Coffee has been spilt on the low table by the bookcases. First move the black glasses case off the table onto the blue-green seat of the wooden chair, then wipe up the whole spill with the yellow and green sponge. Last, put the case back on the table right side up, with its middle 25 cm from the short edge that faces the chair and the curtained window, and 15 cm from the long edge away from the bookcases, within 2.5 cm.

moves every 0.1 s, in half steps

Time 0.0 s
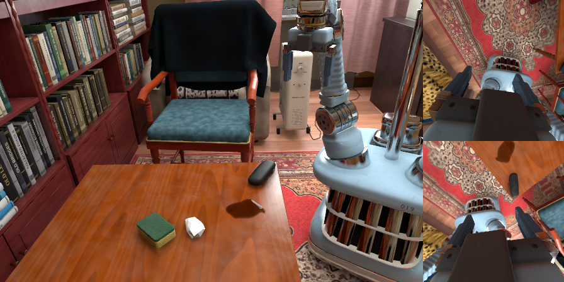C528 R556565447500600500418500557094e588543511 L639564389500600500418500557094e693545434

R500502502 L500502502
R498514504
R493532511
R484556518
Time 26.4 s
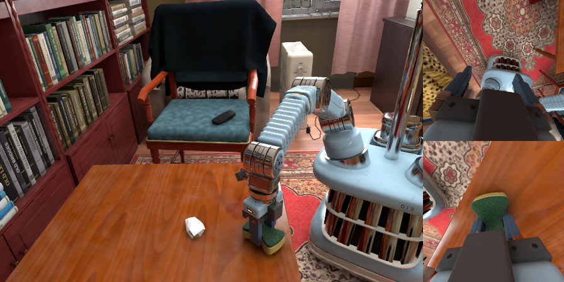C528 R522649397500600501426501432041e565580463 L639564389500600500418500557094e693545434

R507518493
hold
hold
R500502500500500500536
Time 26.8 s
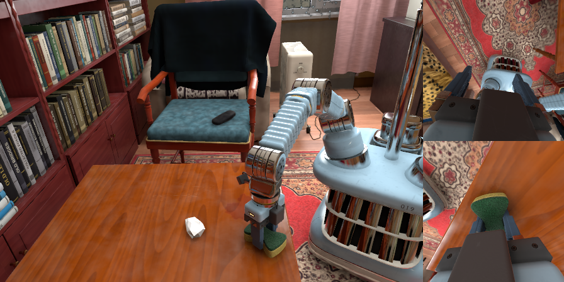C528 R523651396500600501426501432041e565581463 L639564389500600500418500557094e693545434

hold
hold
hold
hold
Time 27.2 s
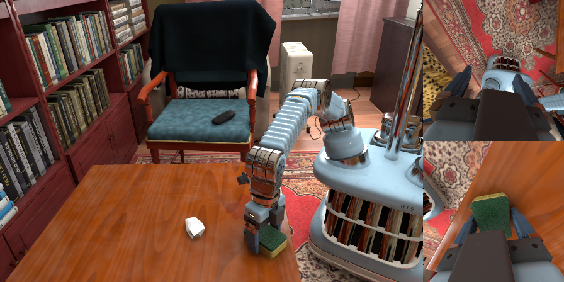C528 R523651396500600501426501432077e565581462 L639564389500600500418500557094e693545434

hold
hold
hold
hold
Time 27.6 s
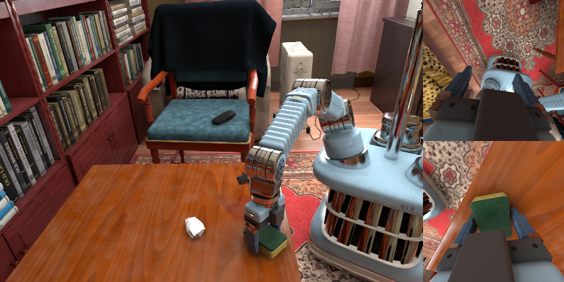C528 R523651396500600501426501432077e565581462 L639564389500600500418500557094e693545434

hold
R500502502
hold
hold
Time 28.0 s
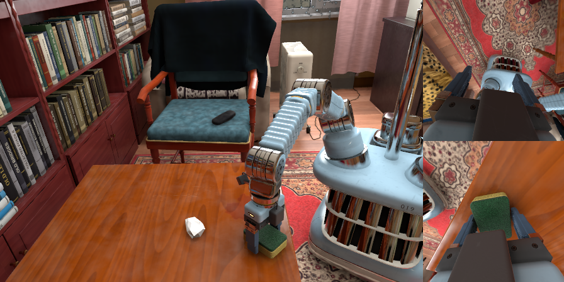C528 R523651396500600501426501432077e565581462 L639564389500600500418500557094e693545434

R500502502
hold
hold
R500482502
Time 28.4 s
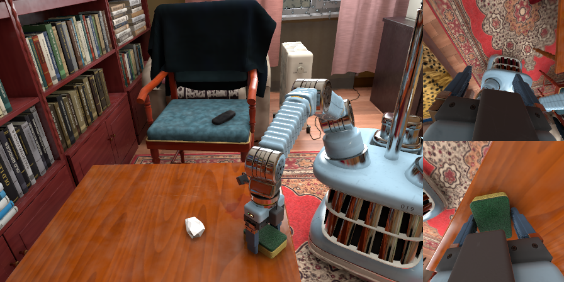C528 R523651396500600501426501432077e565581462 L639564389500600500418500557094e693545434

R501462506
R496446521502506504500
R491444539507512507500
R486452566514518512500e523454525
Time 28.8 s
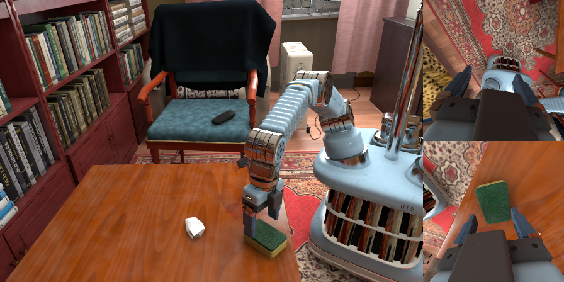C528 R521640401497600504423500437077e566576465 L639564389500600500418500557094e693545434

R482462589516524514500e526446533
R480470605518528516500
R479472609516528516503
R479472611516528516500
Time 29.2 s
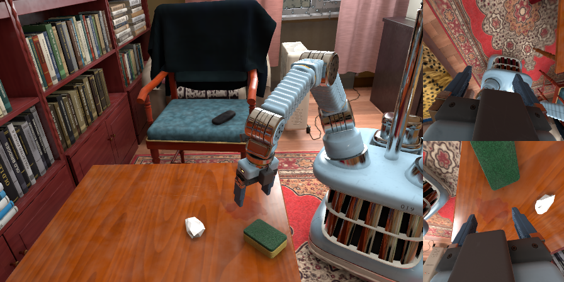C528 R517634422488598516412497452080e571564474 L639564389500600500418500557094e693545434

R481472615514528514500
R485474615512528513500
R485474615509526511500
R487476614507526511500
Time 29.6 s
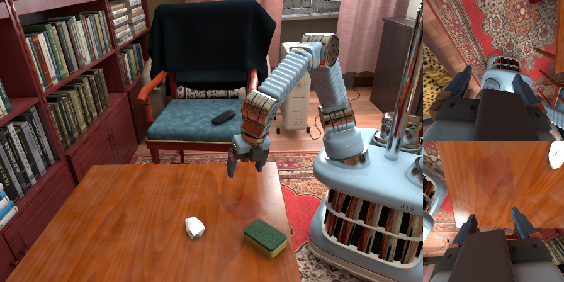C528 R514628445483595526405492469080e575555487 L639564389500600500418500557094e693545434

R489478612505526509500
R491480610503524508500
R489480612503524506500
R491482612500522504500
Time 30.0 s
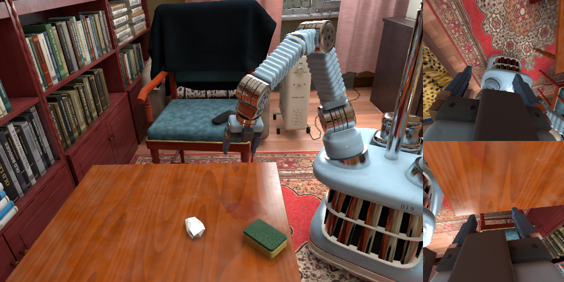C528 R512624468483594530402487486080e576548503 L639564389500600500418500557094e693545434

R491486612498522502500
R491490612496522502500
R493492612494522501503
R493494612492522501500
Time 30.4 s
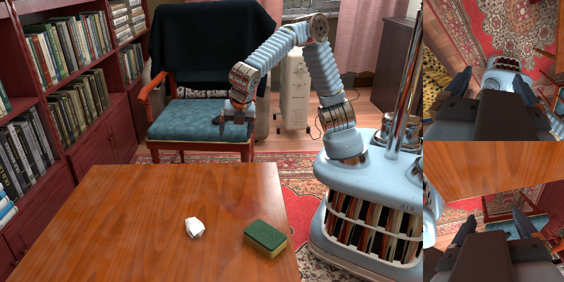C528 R510621490487595528401486502083e576546522 L639564389500600500418500557094e693545434

R493496612490522499500
R493500608490520499500
R493504608488520499500
R493508608488520499500e511520591
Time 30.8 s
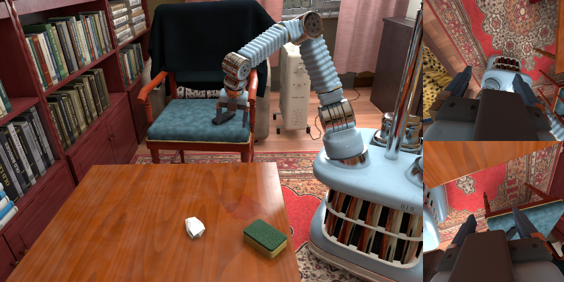C528 R508621513491597522402487518083e578548542 L639564389500600500418500557094e693545434

R495510607486520498500e514522587
R494514605486518498500
R493516608486518498500
R492520606486518500500
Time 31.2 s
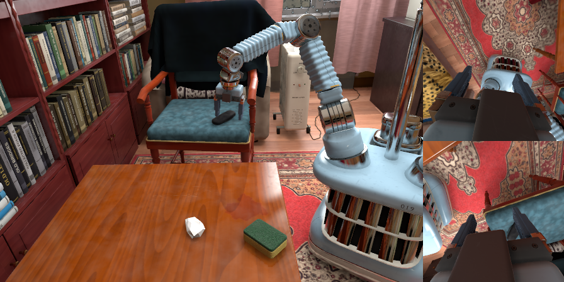C528 R507624535495599512405491531083e581552558 L639564389500600500418500557094e693545434

R492522606488520499500
R494524605488520499500e513522545
R494526605490520499503e509524543
R494530605492520499500
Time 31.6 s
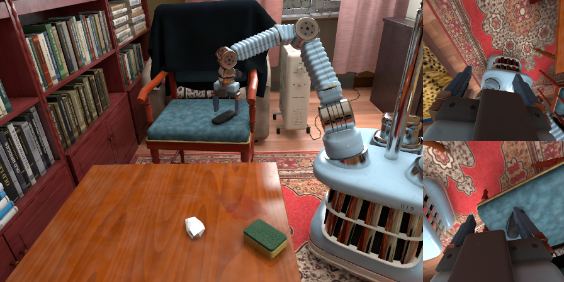C528 R505629557497600504411495545086e584557568 L639564389500600500418500557094e693545434

R494532603494520499500
R494534603494520499500
R494536603496520498500
R494538599498520498500
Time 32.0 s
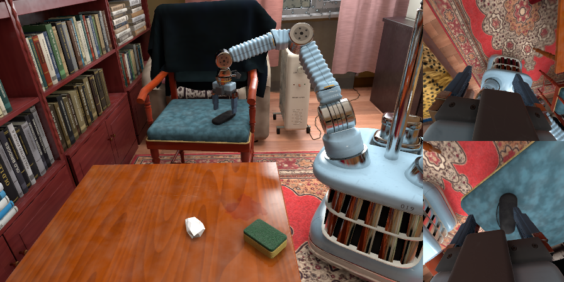C528 R504637578499600500418499558086e583563575 L639564389500600500418500557094e693545434

R493536591500518498500
R496528569500514500500
R497518545502508500500
R498508520502504500500
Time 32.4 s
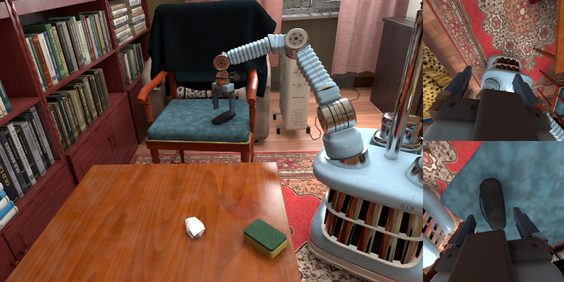C528 R503642590500600500423500564086e581569580 L639564389500600500418500557094e693545434

hold
hold
hold
hold
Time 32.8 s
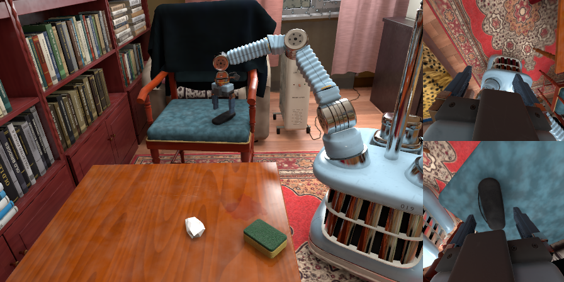C528 R503642591500600500424500565086e580569580 L639564389500600500418500557094e693545434

R502500500
hold
hold
R502514498
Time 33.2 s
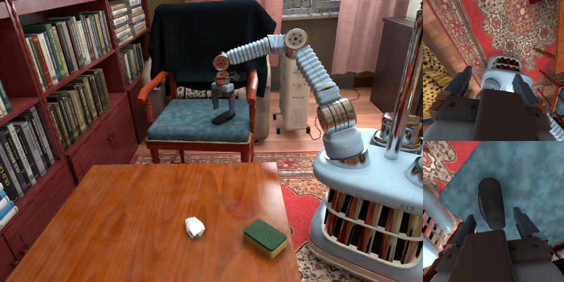C528 R503642591500600500424500565086e581569580 L639564389500600500418500557094e693545434

R502528496500502500495
R500544496
R500548498500502500495
R500542500
